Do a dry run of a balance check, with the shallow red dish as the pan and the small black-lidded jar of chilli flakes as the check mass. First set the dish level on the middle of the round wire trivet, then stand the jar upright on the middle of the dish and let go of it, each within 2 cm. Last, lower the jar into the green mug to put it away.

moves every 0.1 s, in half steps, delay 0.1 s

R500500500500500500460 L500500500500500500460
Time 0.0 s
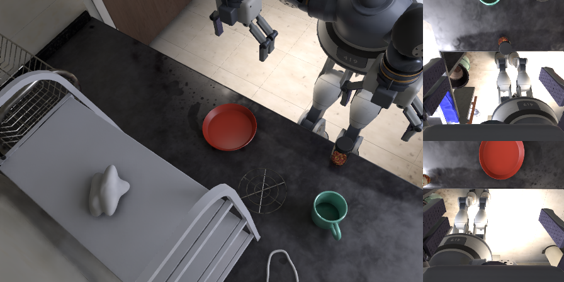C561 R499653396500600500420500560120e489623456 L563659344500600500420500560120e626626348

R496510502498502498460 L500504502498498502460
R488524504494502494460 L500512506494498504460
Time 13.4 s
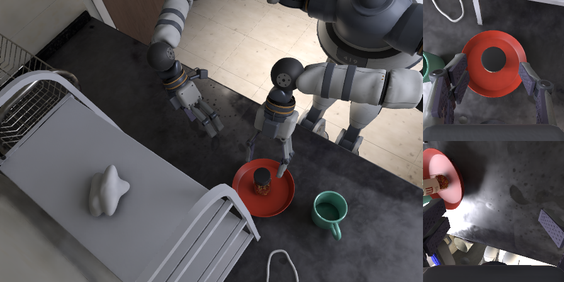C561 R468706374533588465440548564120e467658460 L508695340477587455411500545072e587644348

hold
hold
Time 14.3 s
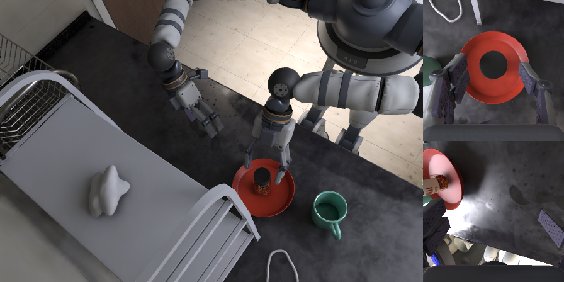C561 R468706374533588465440548564120e467658460 L507702337478587456411500545072e585648348

L498510494498500502460
hold
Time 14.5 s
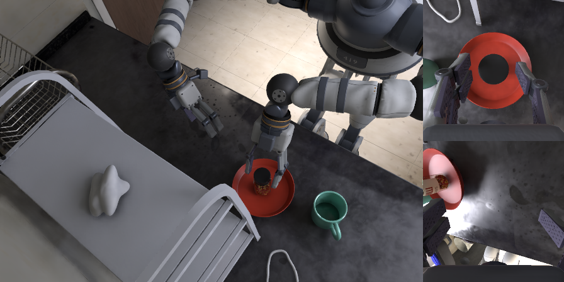C561 R468706374533588465440548564120e467658460 L506704336478587455411501545042e585649347

L500500500
hold
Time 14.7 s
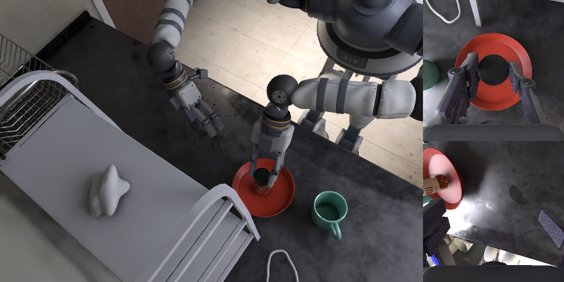C561 R468706374533588465440548564120e467658460 L506704336477586455411500545041e585649347

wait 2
L500484500
L502464498
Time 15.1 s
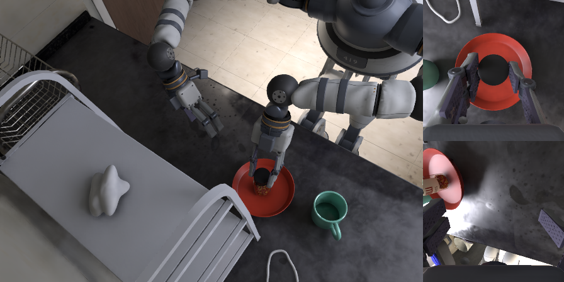C561 R468706374533588465440548564120e467658460 L506704336477586455411500545041e585649347

L512442494
L528430488
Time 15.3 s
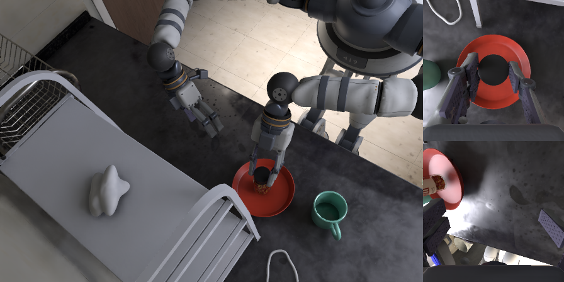C561 R468706374533588465440548564120e467658460 L506700335477586455411500545041e586646348

L552436477
L574450467
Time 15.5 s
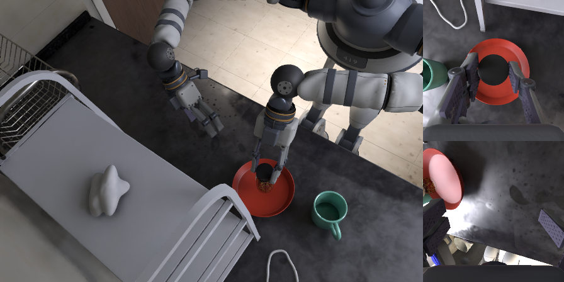C561 R468706374533588465440548564120e467658460 L509694334477586455411500545041e588644347

L589464459
L597476455
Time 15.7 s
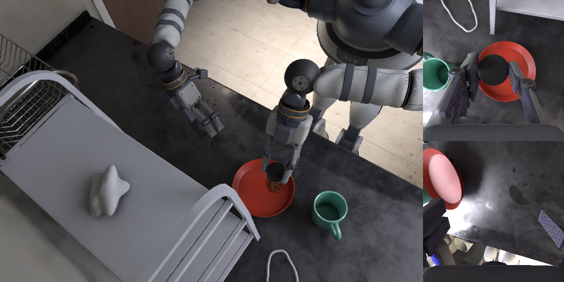C561 R468706374533588465440548564120e467658460 L519687330476586455411499545041e601640342

L599482453
L597486455
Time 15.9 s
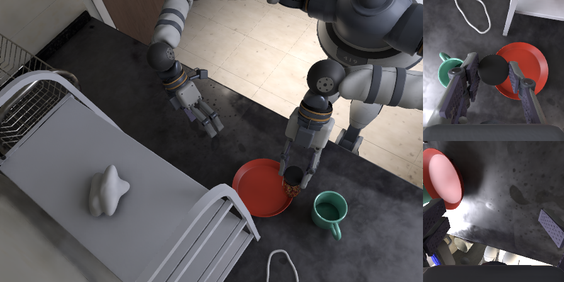C561 R468706374533588465440548564120e467658460 L526685326476586455411499545041e606640341

L585496461
L568506469
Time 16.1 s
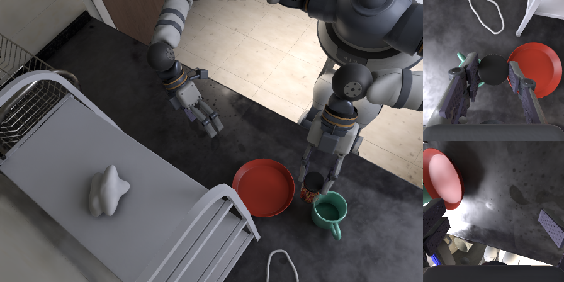C561 R468706374533588465440548564120e467658460 L537684322476586455411499545041e617640338

L542516481
L518520492
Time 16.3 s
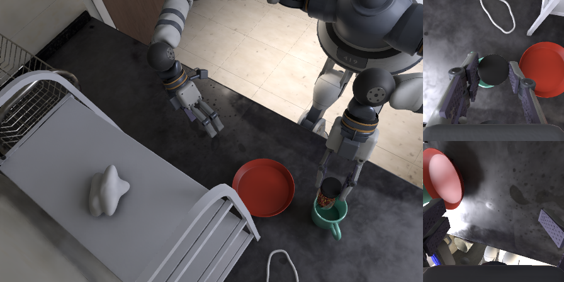C561 R468706374533588465440548564120e467658460 L544684318476586455411499545041e624642337

hold
L500504500
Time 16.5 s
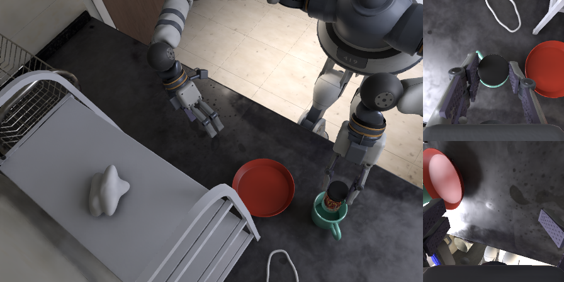C561 R468706374533588465440548564120e467658460 L546687317477586455411500545041e626643336

hold
hold
L500516500
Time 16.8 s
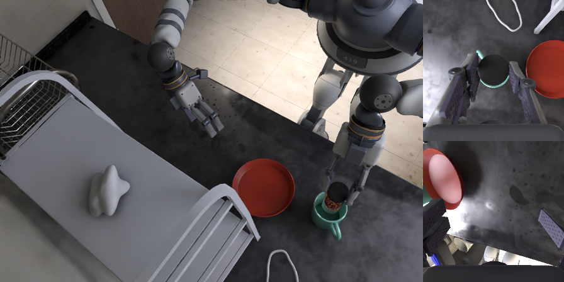C561 R468706374533588465440548564120e467658460 L546687317477586455411500545041e626643336

L500532500e500520490
L500552500
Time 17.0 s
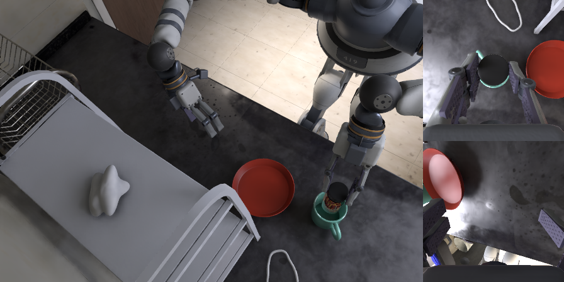C561 R468706374533588465440548564120e467658460 L546689317477586455411500545041e626645335

L500564500
L502564500
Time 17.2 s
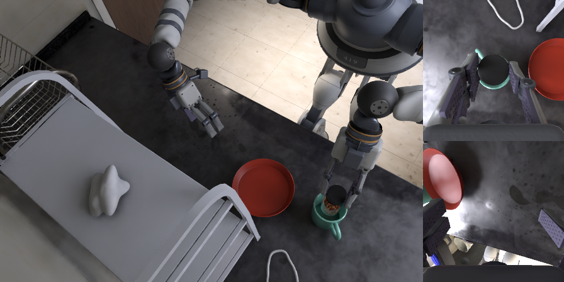C561 R468706374533588465440548564120e467658460 L546693317477586455411500545041e626646334

L502556502502500500500
L502546502
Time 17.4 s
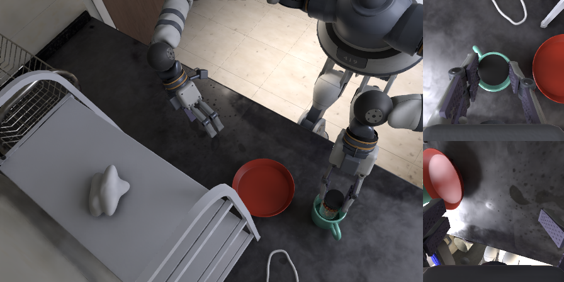C561 R468706374533588465440548564120e467658460 L546700317477586455411500545041e626649333

L500536500
L500524500
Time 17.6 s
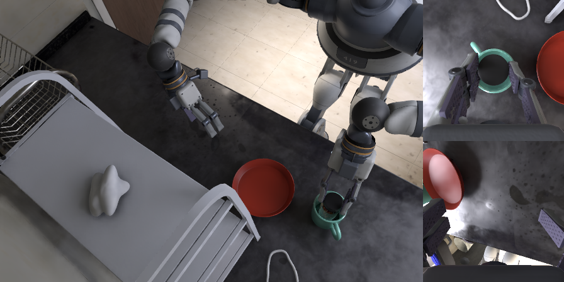C561 R468706374533588465440548564120e467658460 L546705317477587455411500545041e626651332

L500514500500500500525
hold
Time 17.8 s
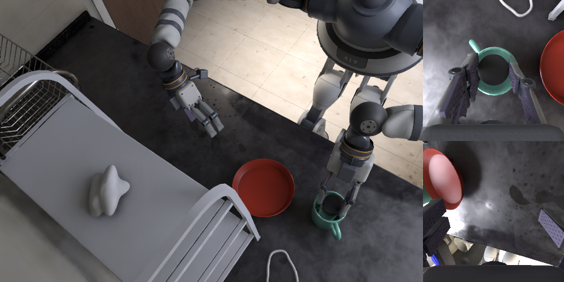C561 R468706374533588465440548564120e467658460 L546708317477587455411500545041e626652332

hold
hold
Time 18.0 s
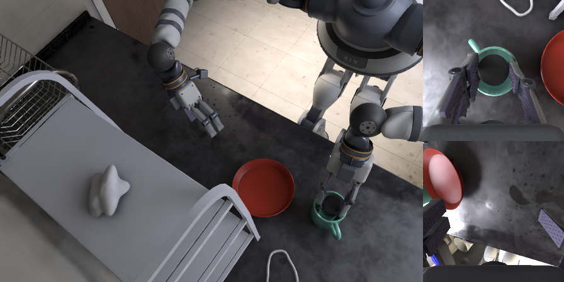C561 R468706374533588465440548564120e467658460 L546709317477587455411500545041e626652332

hold
hold
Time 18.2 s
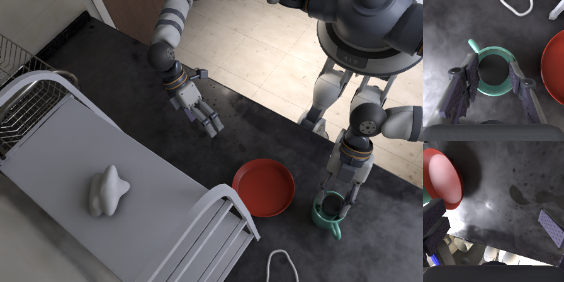C561 R468706374533588465440548564120e467658460 L546709317478587455411500545047e626652332

hold
hold
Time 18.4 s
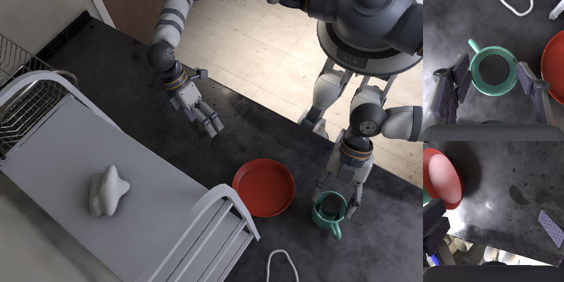C561 R468706374533588465440548564120e467658460 L547709317478587455411500545066e626652332

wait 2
L502484506
L506462514500500500540
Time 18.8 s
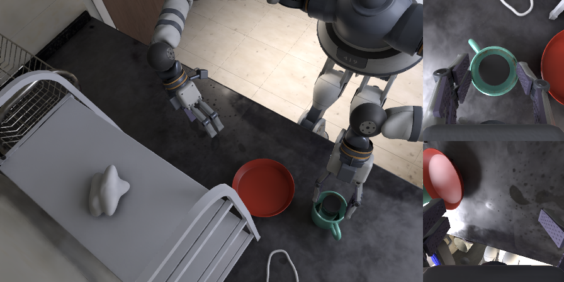C561 R468706374533588465440548564120e467658460 L547708318478587455411500545066e626652332

L510432524500500500540
L514410530500500500540
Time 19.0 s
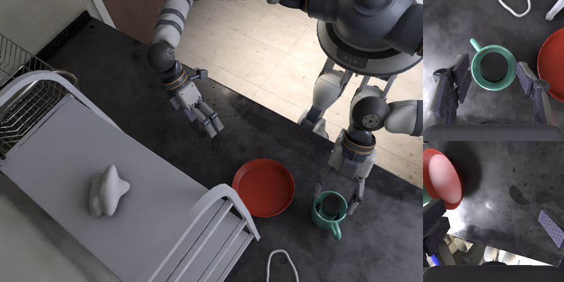C561 R468706374533588465440548564120e467658460 L548701320477587455411500545066e627648333

L514406530500500500540
L514416528500500498540
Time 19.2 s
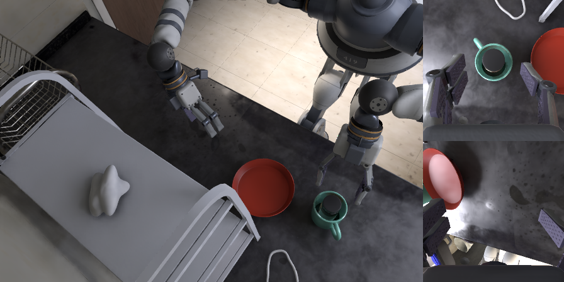C561 R468706374533588465440548564120e467658460 L549691323477586455411499545100e629644336

L510438520500500498520
L504460512
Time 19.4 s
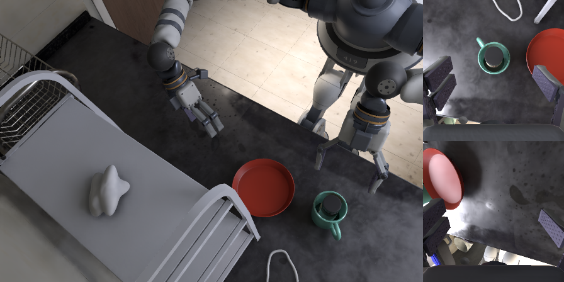C561 R468706374533588465440548564120e467658460 L550685325477586455411500545111e629642337

L502482504
hold
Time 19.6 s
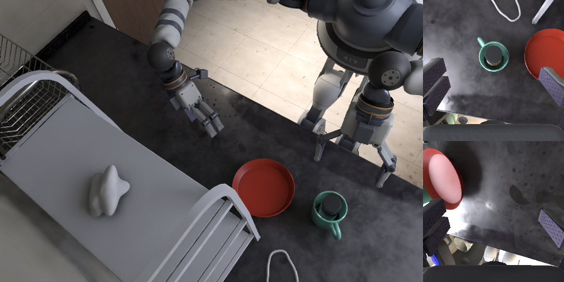C561 R468706374533588465440548564120e467658460 L551682326478587455411500545120e629640338

L500500500
hold
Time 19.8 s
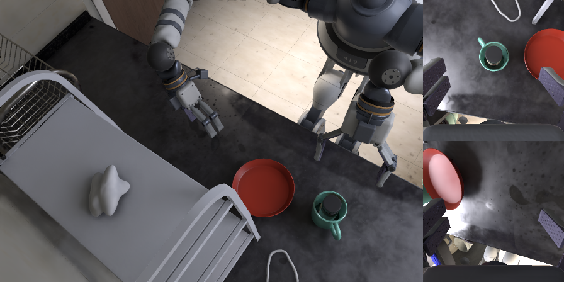C561 R468706374533588465440548564120e467658460 L551682326478587455411500545120e629639338

hold
hold
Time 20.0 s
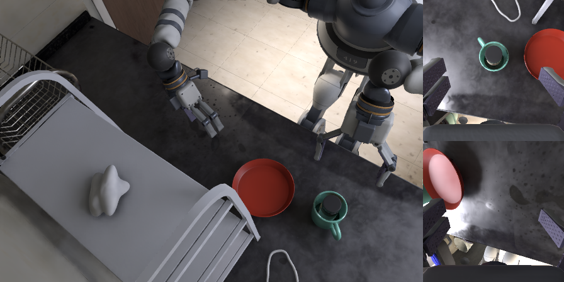C561 R468706374533588465440548564120e467658460 L551682326478587455411500545120e629639338

hold
hold
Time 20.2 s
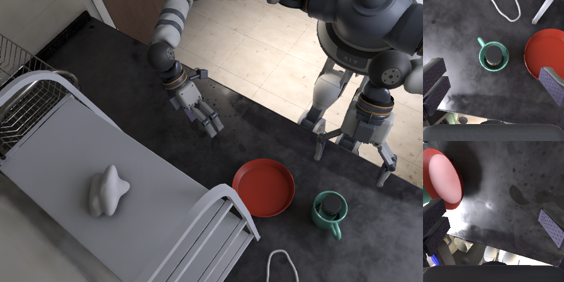C561 R468706374533588465440548564120e467658460 L551682326478587455411500545120e629639338

hold
hold
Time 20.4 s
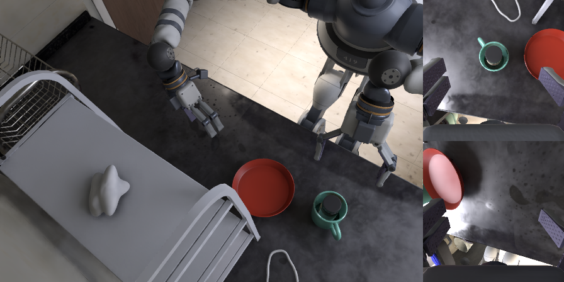C561 R468706374533588465440548564120e467658460 L551682326478587455411500545120e629639338

done
